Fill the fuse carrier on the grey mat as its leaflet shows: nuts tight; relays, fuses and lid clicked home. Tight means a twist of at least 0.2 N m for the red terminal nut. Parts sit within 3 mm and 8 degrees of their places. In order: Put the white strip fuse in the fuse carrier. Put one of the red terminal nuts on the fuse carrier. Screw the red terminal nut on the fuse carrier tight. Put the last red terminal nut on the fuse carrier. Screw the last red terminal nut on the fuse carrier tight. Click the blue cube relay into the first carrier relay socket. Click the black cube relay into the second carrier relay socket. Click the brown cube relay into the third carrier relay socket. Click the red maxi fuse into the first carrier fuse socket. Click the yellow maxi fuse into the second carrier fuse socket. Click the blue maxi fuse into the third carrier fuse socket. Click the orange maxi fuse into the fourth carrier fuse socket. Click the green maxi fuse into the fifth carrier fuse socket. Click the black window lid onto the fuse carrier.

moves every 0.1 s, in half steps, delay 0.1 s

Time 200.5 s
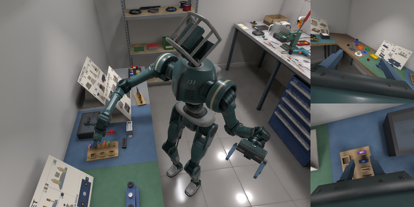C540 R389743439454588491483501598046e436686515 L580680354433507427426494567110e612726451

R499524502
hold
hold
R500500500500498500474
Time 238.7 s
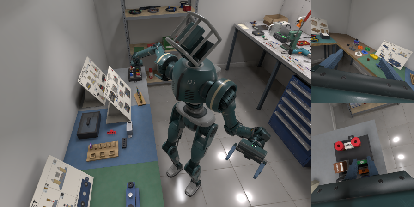C540 R443743671496589545599499512028e498660604 L580681354433507427426494567110e612726451

hold
hold
R499502502500500500500
hold
hold
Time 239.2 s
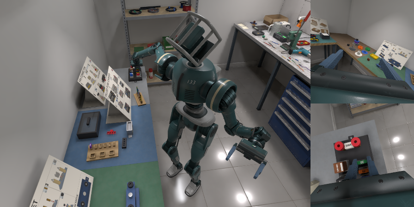C540 R443743671496589546599499512028e497660604 L580681354433507427426494567110e612726451

hold
R500500500
hold
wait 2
R500500500500500500510
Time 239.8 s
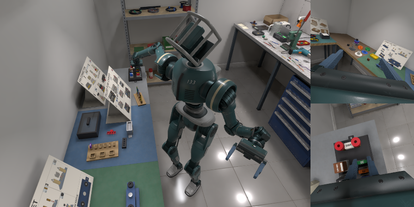C540 R443743671496589546599499512028e498660604 L580681354433507427426494567110e612726451

hold
hold
hold
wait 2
R500484500496500500500
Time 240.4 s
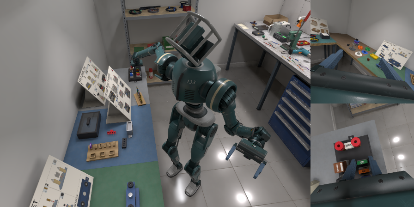C540 R443743671495589546599499512038e498660604 L580681354433507427426494567110e612726451

R498460499496500500504
R495430496497502503500
R490408489499504508500
R480392480494508517500e539448500
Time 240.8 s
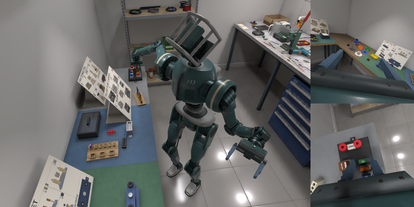C540 R442735670495590544599500511042e499655605 L580680355433507427426494567110e612726451

R471384472491512525500e543452497
R466382467490516526500e532456497
R466382463490518522500e520456494
R464382462490520517500e509456491
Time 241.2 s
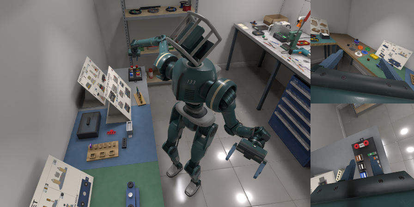C540 R437711665485590540599515503042e507644604 L580681354433507426426494567110e612726451

R466382463491518516500e497456492
R469392466491516511500e491460490
R474404469491514509500
R478430477491512509500
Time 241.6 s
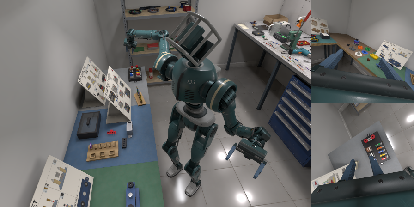C540 R430686657480591537596526488042e508635602 L580681354433507426426494567110e612726451

R487454485492512507500
R493480492
R496494498498502504500
R500500500499500502500
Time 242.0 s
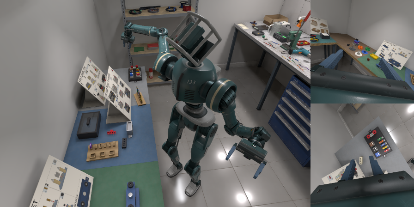C540 R427675653478591534593530480042e506630601 L580681354433507427426494567110e612726451

hold
hold
B500501506
B501502516
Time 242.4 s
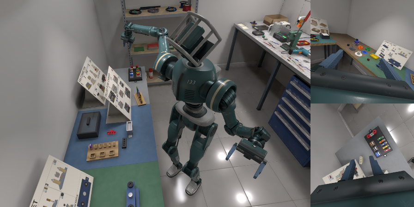C540 R427675653478591534593530479042e506631601 L580681354433507427426494567110e612726451

B502504529
R498500499 B502506540
B502508551
B503509559
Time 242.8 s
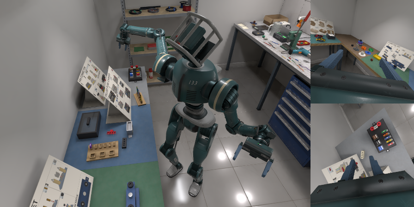C540 R415675642475591532594530486042e498631596 L591680355438507422421494561110e616726454

B503510567
B503511573
B503511577
B504511579
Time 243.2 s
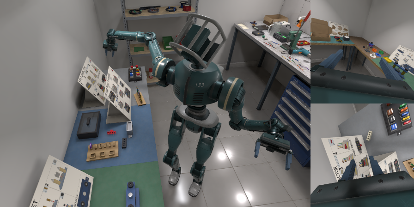C540 R391675609470591527595530505042e481631579 L618681361454507411411494545110e624726463

B504512580
B504512579
B503511576
B503510570
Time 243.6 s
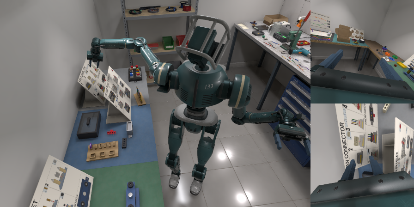C540 R371675563464591519591530527042e466631555 L649681375476507403403494523110e631726475

B503509563
B502508555
B502507546
B502505536
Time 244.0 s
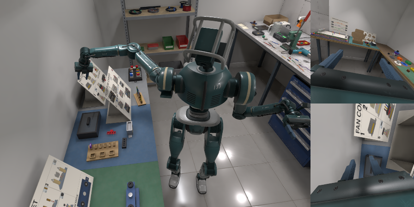C540 R362675523461591512585530544042e457631534 L672681392495507400400494505110e635726486

B501503524
B500502511
hold
hold
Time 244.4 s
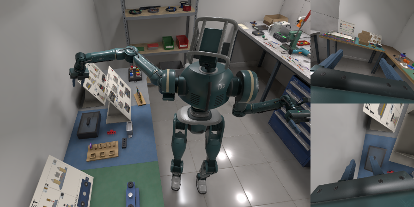C540 R361675507460591509581530550042e455631524 L680681400503507400400494497110e636726491

hold
hold
hold
R501518493501508497500
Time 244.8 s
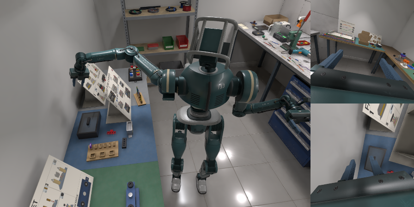C540 R361675507460591509581530550042e455631525 L680681399503507400400494497110e636726491

R504542483505514496500
R503574471503518497500
R505596459501520497500
R507612452500524496500
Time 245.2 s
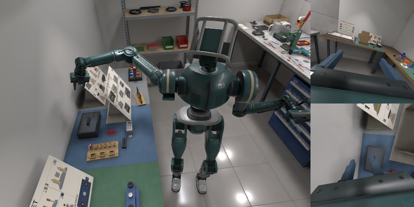C540 R362684504463592514586528543042e453631523 L680681399503507400400494497110e636726491

R509618451505528491500e455530458
R511620452515532483500e440538431
R513616458527534476500e428546402
R514610466531528475500
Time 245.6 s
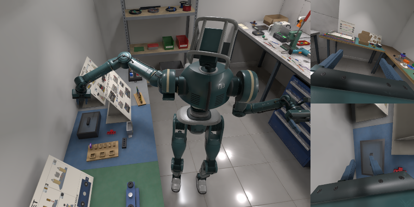C540 R364708494473593525594521526042e443637514 L680681400503507400400494497110e636726491

R513600478529522475500
R509578490519514484500
R502554495
R500526500502500499500
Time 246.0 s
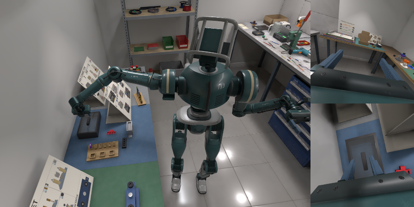C540 R366729489494589546599501512042e432648492 L680681399503507400400494497110e636726491

R500508500
R500500500500500500500
hold
R499502498
R501518497
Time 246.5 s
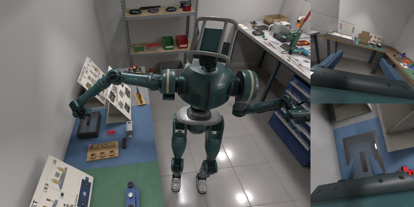C540 R366732489495588547599500512042e431650490 L680681400503507400400494497110e636726491

R501534497
R500542500502500499500
R499538498
R499524498
